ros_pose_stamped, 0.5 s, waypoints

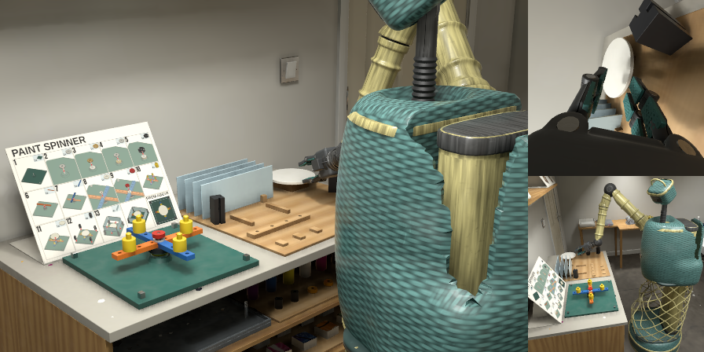R 762 -329 88, 89 -11 -45, -44 6 -90, 40. Base. Camera -879 1062 731, 77 -57 -29, -60 -80 -1
pose: {position: {x: 0.7616, y: -0.3286, z: 0.0881}, orientation: {x: -0.559, y: 0.640, z: -0.394, w: 0.349}}
gripper: {position: 0.0400}
base: {forward: 0.0000, left: 0.0000, turn_left: 0.000}

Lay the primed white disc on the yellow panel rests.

pose: {position: {x: 0.8075, y: -0.3350, z: 0.0502}, orientation: {x: -0.560, y: 0.640, z: -0.394, w: 0.349}}
